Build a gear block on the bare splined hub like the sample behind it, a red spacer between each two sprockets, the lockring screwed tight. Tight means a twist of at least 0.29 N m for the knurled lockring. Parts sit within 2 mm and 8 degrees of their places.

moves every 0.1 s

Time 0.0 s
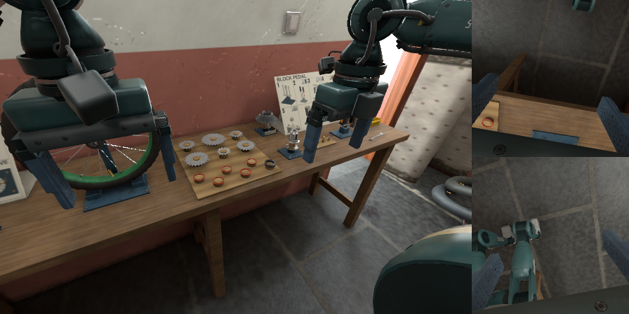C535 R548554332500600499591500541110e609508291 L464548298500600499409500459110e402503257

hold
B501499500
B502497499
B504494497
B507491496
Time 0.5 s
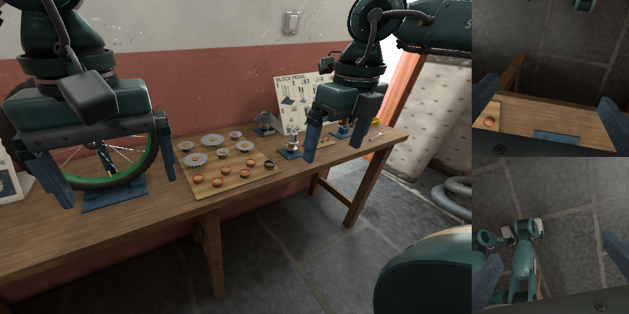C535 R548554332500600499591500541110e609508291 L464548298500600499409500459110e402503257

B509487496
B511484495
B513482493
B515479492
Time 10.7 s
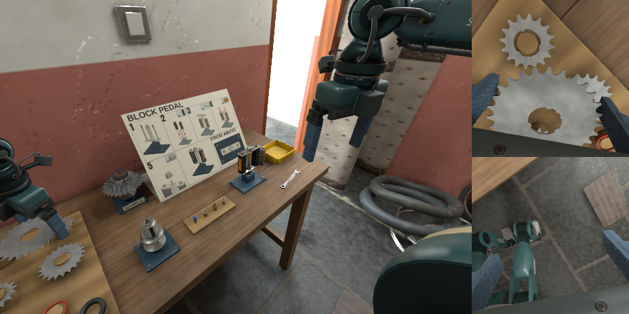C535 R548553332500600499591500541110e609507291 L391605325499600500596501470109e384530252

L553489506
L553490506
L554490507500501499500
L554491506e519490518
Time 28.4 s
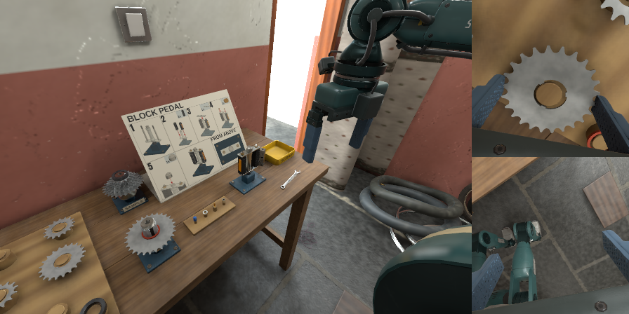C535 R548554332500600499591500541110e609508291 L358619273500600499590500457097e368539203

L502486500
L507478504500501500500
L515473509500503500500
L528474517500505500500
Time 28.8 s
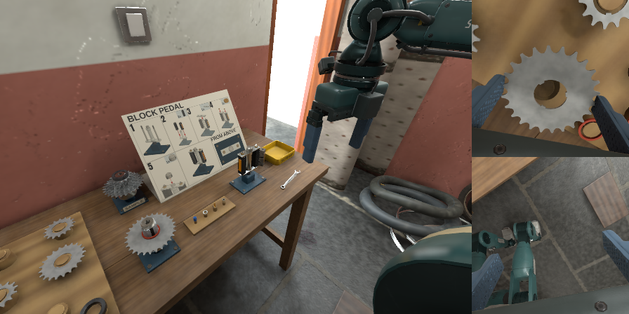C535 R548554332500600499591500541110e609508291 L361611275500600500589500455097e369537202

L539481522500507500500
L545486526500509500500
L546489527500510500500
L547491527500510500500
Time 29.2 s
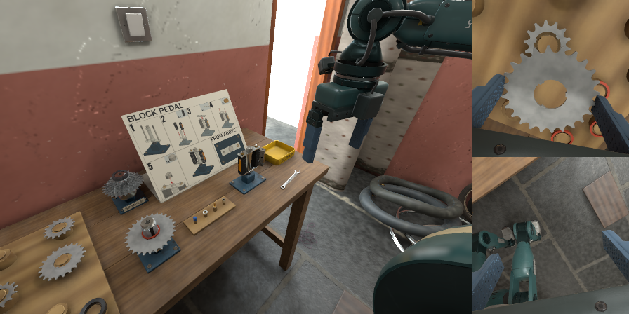C535 R548554332500600499591500541110e609508291 L377604284500600499584500446097e369533212

L547491527500511500500e506489536
L546491527500511500500e508488536
L547490528501511499500e511489538
L547491528500511499500
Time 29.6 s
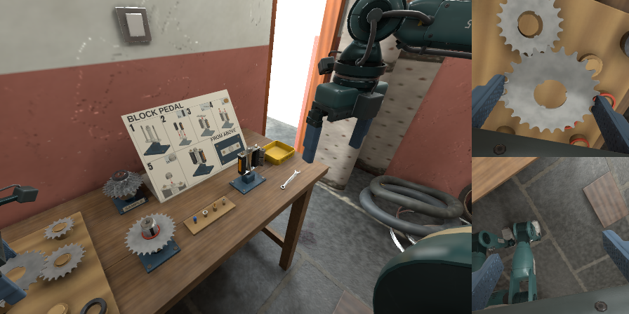C535 R548554332500600499591500541110e609508291 L400600297500600500573500431097e372529229

L547490527500512500500
L546492527500512500500
L547493527501511500500
L547495527501510500500e526494539
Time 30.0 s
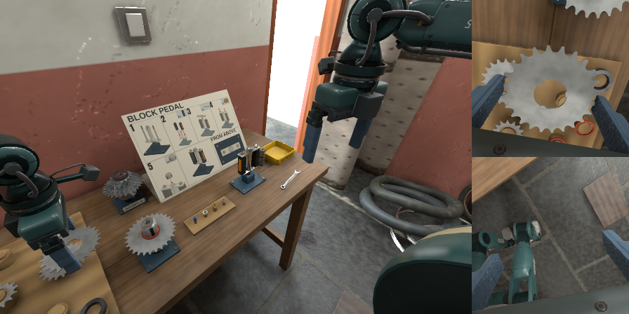C535 R548554332500600499591500541110e609508291 L421597309499600499559500419097e381526247

L546496527500509500500e529495538
L546497527500509499500e531500537
L543499525500508499500e531502533
L536502521501505500500
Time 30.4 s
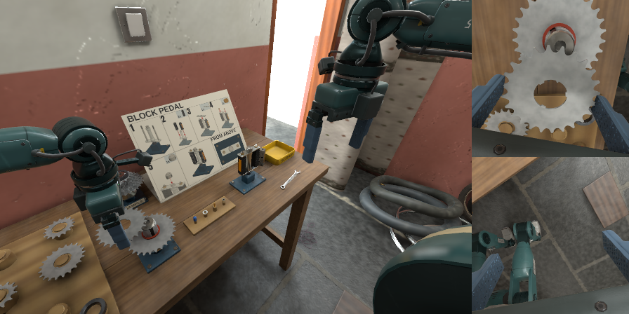C535 R548554332500600499591500541110e609508291 L441596321500600499548499412097e395526263

L528504516501503500500
L517507510501502500500
L507509504
L501506501
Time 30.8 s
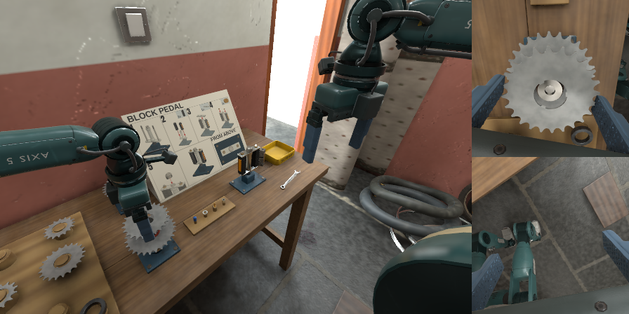C535 R548554332500600499591500541110e609508291 L449599325500600500545500411097e401528269

hold
hold
L500500500
hold
L500501500
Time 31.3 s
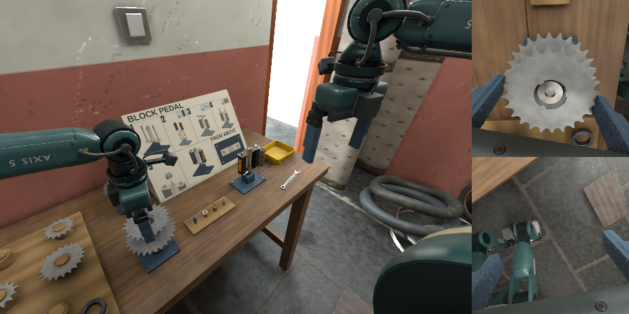C535 R548554332500600499591500541110e609508291 L449599325500600500545500411097e401528269

L499502500
L499504500
L500505500
L500505500
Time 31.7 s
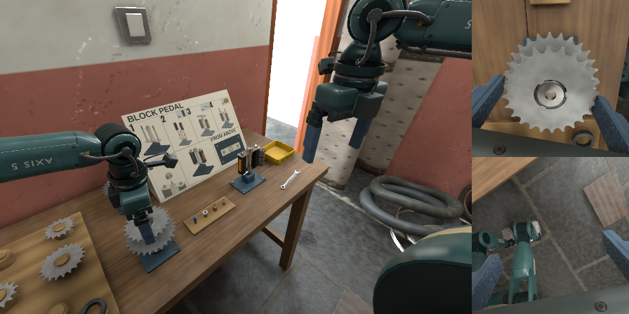C535 R548554332500600499591500541110e609508291 L449601325500600500545500411097e401529269

L500505500
L500505500
L500505500
L500505500
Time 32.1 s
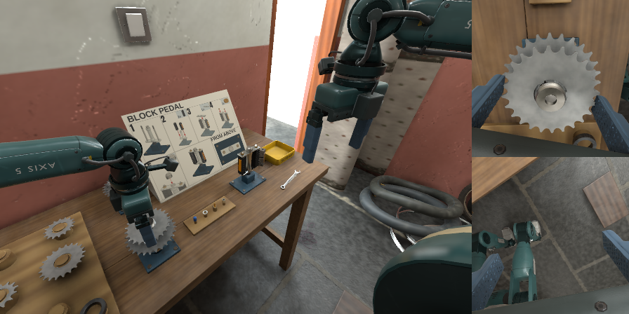C535 R548554332500600499591500541110e609508291 L449604325500600500545500411097e401530270

L500505500
L500504500
L500504500
L500505500
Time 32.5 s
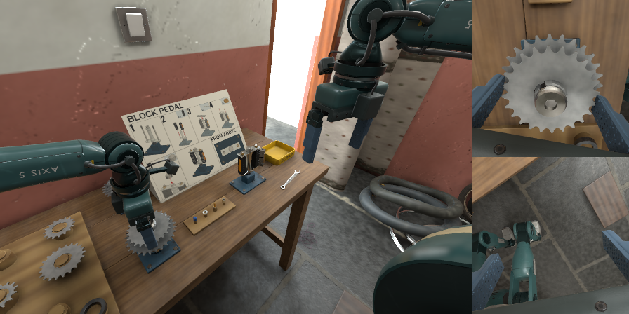C535 R548554332500600499591500541110e609508291 L449606325500600500545500411097e401531270

L500505500
L500505500
L500505500
L500505500
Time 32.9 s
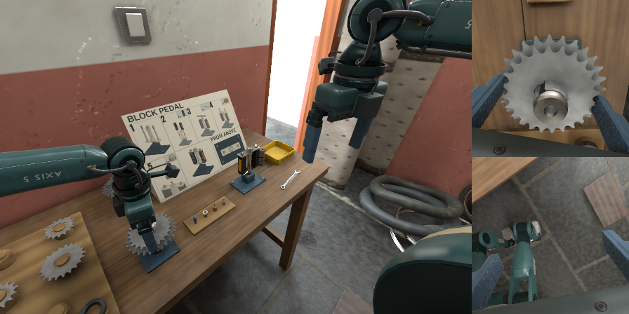C535 R548554332500600499591500541110e609508291 L449608325500600500545500411097e401532270

L500504500
L500502500
hold
hold
L500501500500500500513
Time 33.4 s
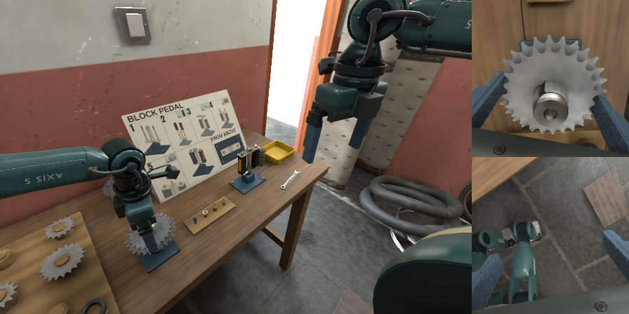C535 R548554332500600499591500541110e609508291 L449609325500600500545500411097e401533270

hold
hold
hold
hold
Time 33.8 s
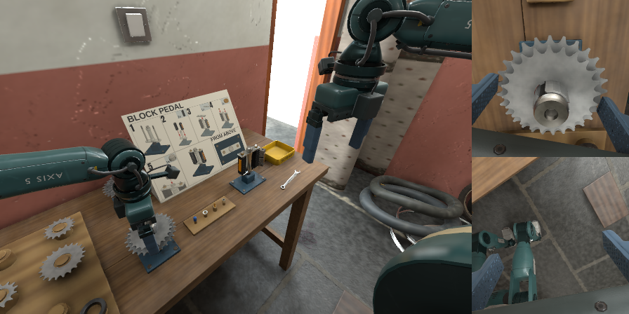C535 R548554332500600499591500541110e609508291 L449609325500600500545500411110e401533270

L500495499
L500487499500500500460
L500476500500500500460
L500468500500500500460
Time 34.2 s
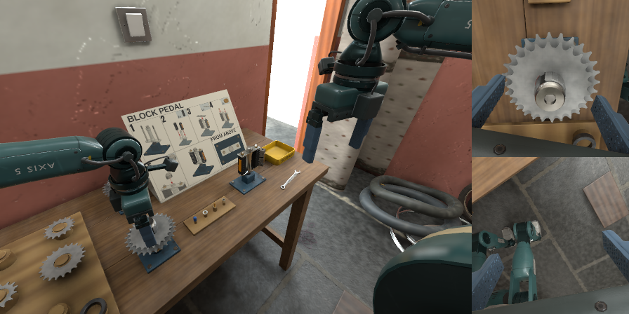C535 R548554332500600499591500541110e609508291 L449601325500600500545500411092e401530270

L495470493500500500461
L487479482
L479489470e475488475
L473497460500501500500
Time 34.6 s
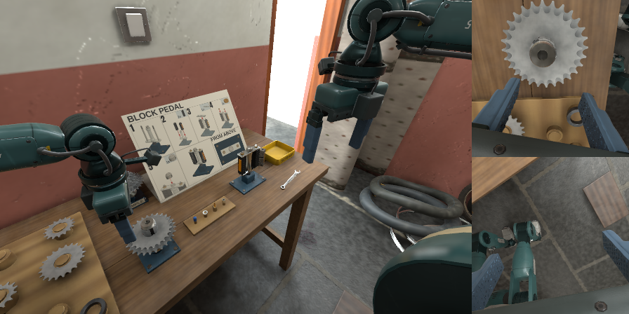C535 R548554332500600499591500541110e609508291 L442593316500600500545500411061e394524262

L470504455
L469509455
L469513456499500500500
L470516456
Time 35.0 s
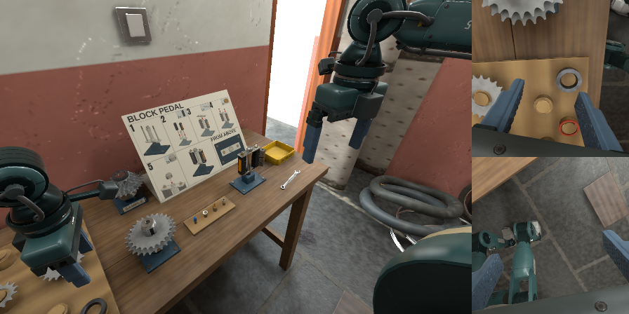C535 R548554332500600499591500541110e609508291 L429598296500600500544500410057e380525245

L470518457e477508454
L470519457499501500500
L471519458
L473519460
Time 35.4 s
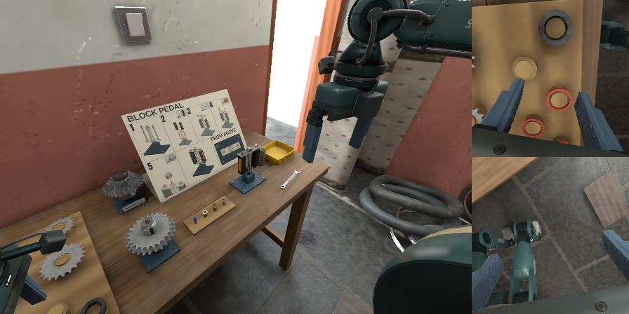C535 R548554332500600499591500541110e609508291 L416605278500600500543500410057e371530223

L478521468
L485524479
L492522489
L497517496
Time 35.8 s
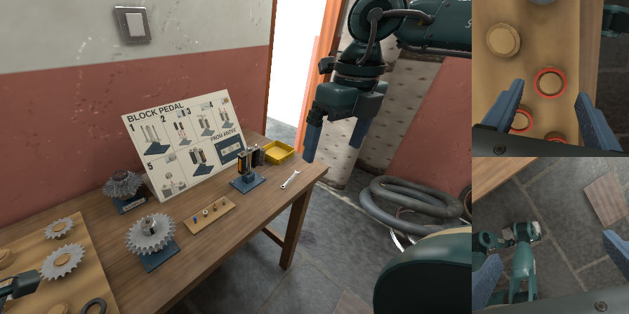C535 R548554332500600499591500541110e609508291 L410615270500600500543500410057e369536211

L499510499
hold
hold
L500500500
L500505500
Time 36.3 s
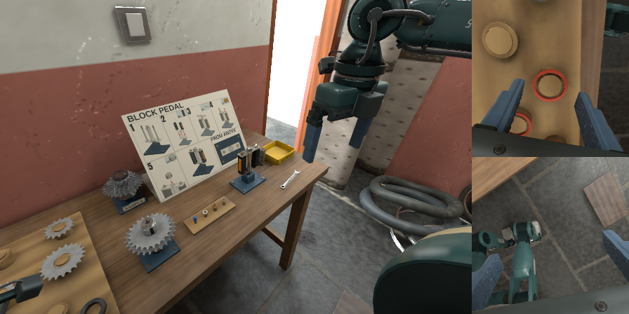C535 R548554332500600499591500541110e609508291 L410616269500600500543500410057e368537211

L499509500
L499510500500500501500e500501504
L499509500e500499504
L500507500
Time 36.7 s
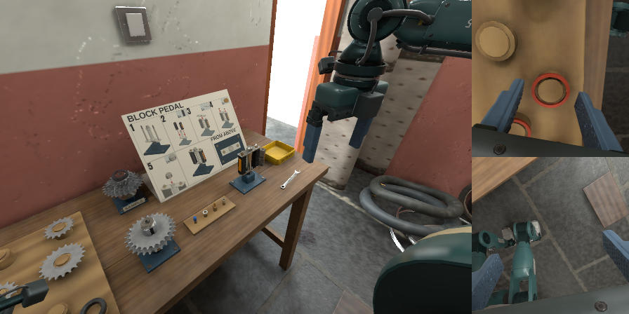C535 R548554332500600499591500541110e609508291 L410620269499600500543500410057e369538213

L500505500
hold
L500501500
L500500500500500500460
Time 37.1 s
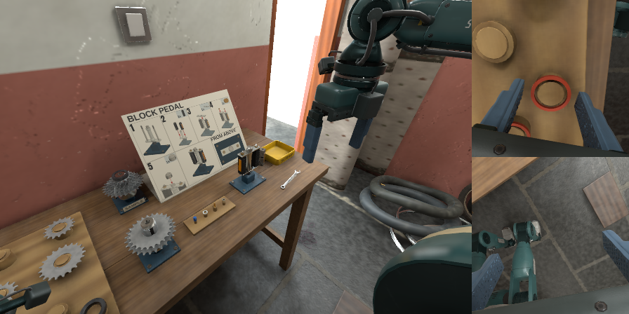C535 R548554332500600499591500541110e609508291 L410622269499600500543500410057e369538213

L500500500500500500460
L500500500500500500460
L500500500500500500460
L500500500500500500490
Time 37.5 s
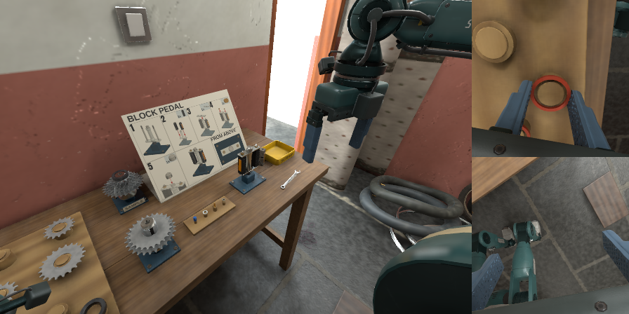C535 R548554332500600499591500541110e609508291 L410622269499600500543500410041e369538213

L500500500500500500490
L500499500500500500490
L500494500
L501488501
L503480503
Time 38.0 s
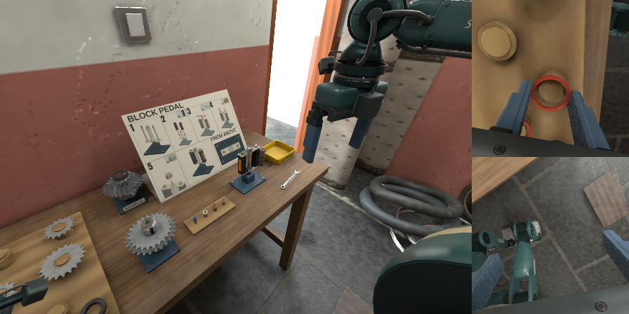C535 R548554332500600499591500541110e609508291 L410618270499600500543500410041e369537213

L505474507
L512472517
L519474527
L523477534e510482542
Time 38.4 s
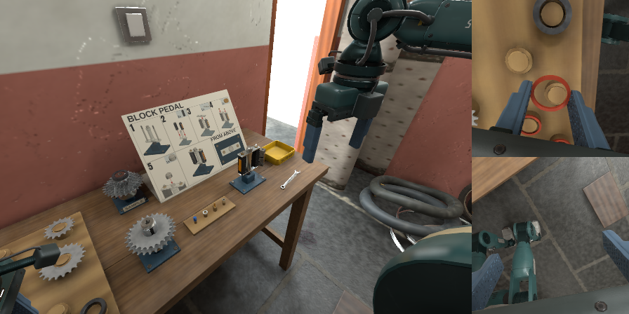C535 R548554332500600499591500541110e609508291 L416607278499600499543500410041e370533220

L525479537e514483545
L527481538e516485543
L527482539501500499500
L527484540
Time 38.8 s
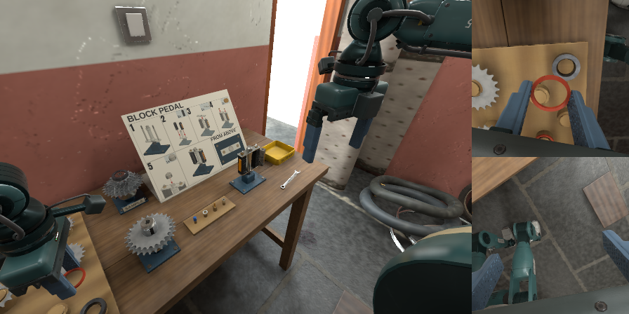C535 R548554332500600499591500541110e609508291 L428598295499600500544500410041e377526239

L528488540
L529492541
L528496541
L526498539
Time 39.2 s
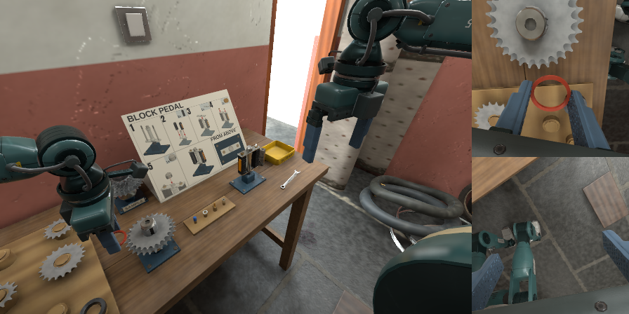C535 R548554332500600500591500541110e609508291 L439595311499600499544500410041e389525257

L525499536
L520503530e526502524
L515506523
L508507513
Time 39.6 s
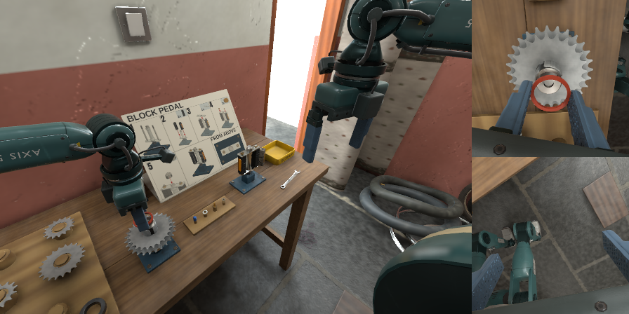C535 R548554332500600499591500541110e609508291 L449597325500600499543500410041e400526268

L503508505
L500506501
hold
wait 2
L500501500
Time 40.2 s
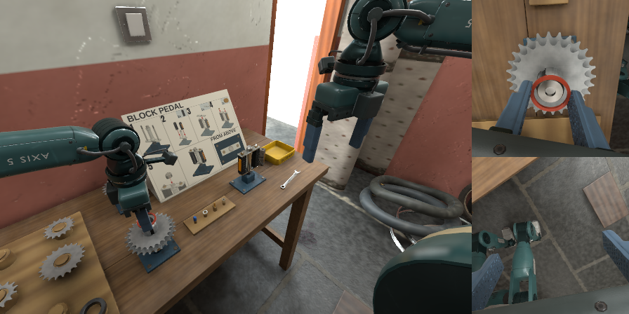C535 R548553332500600499591500541110e609508291 L449599325500600500543500410041e401528269

L500502500
L500504500
L500505500
L500505500
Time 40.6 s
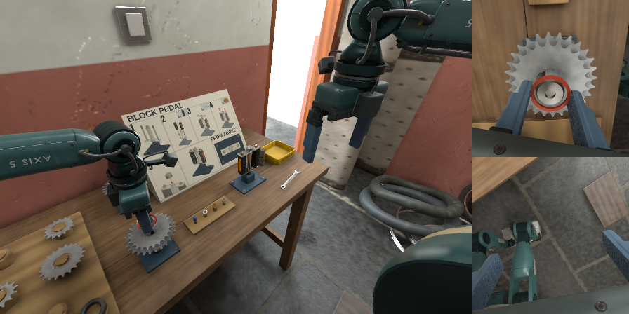C535 R548553332500600499591500541110e609508291 L449600325500600500543500410041e401528269

L500505500
L500505500
L500506500
L500506500
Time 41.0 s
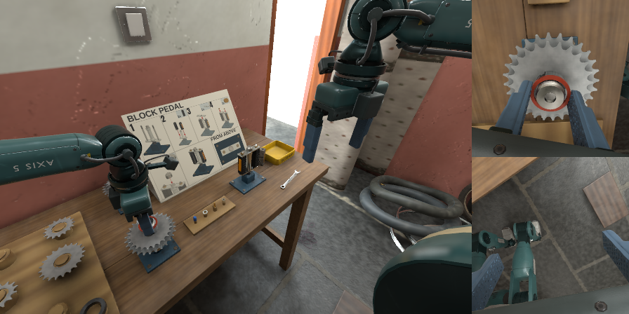C535 R548554332500600499591500541110e609508291 L449602325500600500543500410041e401530270

L500506500
L500505500
L499505500
L499505500
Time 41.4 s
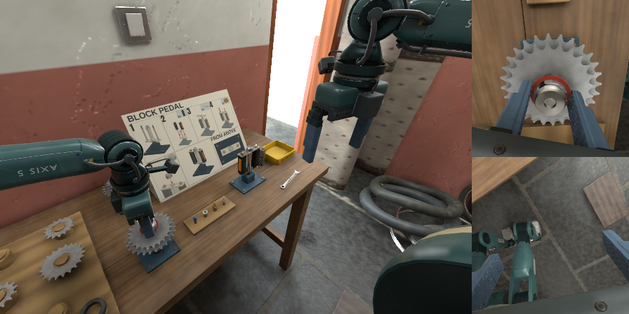C535 R548554332500600499591500541110e609508291 L449605325500600500543500410041e401531270

L500506500
L500506500
L500505500
L500504500
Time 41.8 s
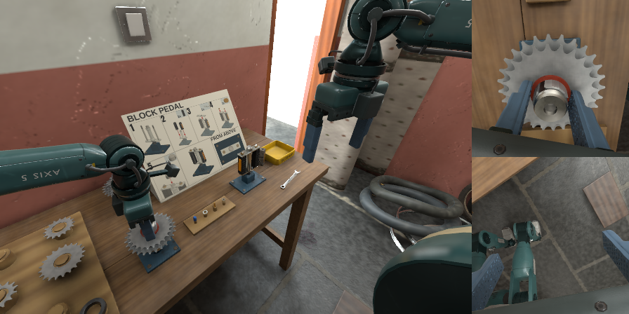C535 R548554332500600499591500541110e609508291 L449607325500600500543500410041e401532270

hold
hold
L500500500
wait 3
L500500500500500500511
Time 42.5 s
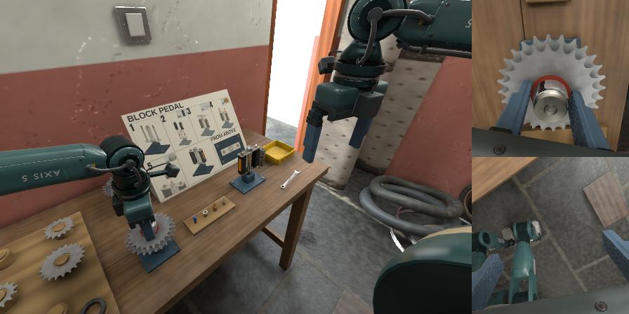C535 R548554332500600499591500541110e609508291 L449607325500600500543500410041e401532270

hold
hold
hold
L500498500500500500540
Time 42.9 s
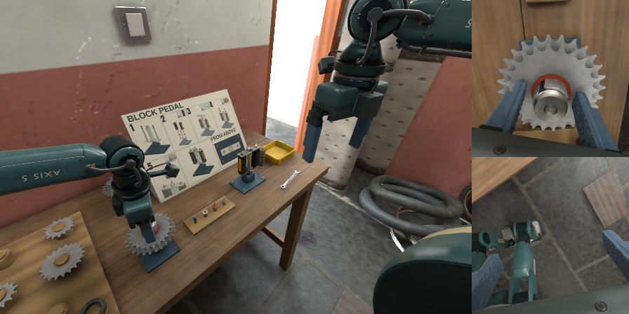C535 R548553332500600499591500541110e609508291 L449607325500600500543500410056e401532270

L500491500500500500540
L500482500500500500540
L500473500500500500535
L495471498500499500500
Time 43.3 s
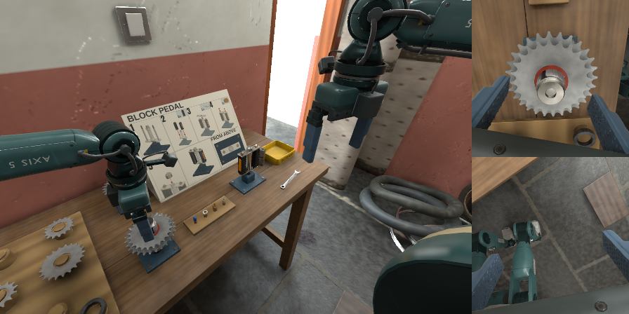C535 R548554332500600499591500541110e609508291 L449600325500600500543500410087e401529269

L482478495500496500500
L468487492500492500500
L457496490500487500500
L452502489500484500500
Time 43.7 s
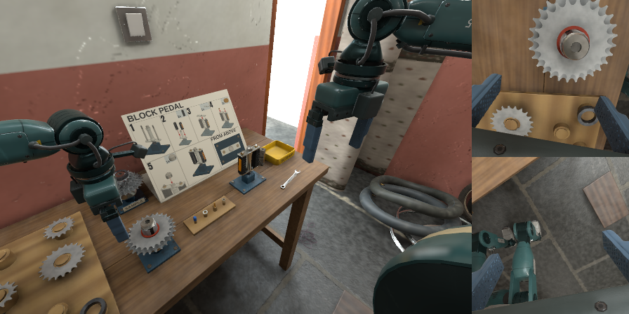C535 R548554332500600499591500541110e609508291 L434594322500600500557501418104e393526262

L452507488499482500500
L455511488499482500500e480503477
L457516489500482500500e483506480
L457519490500482500500e484508480
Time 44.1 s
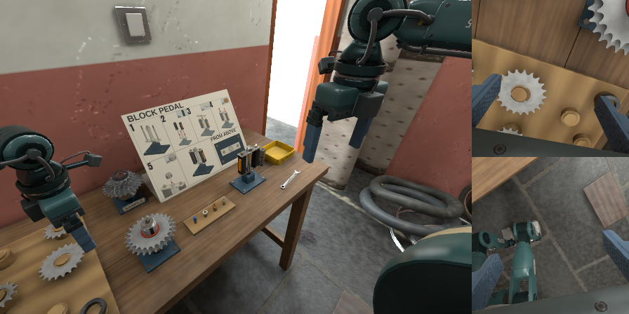C535 R548554332500600499591500541110e609508291 L414599317500600500577500436104e383528251

L458522490500484500500
L463524491500487500500
L474526494500491501500
L486523497500495501500
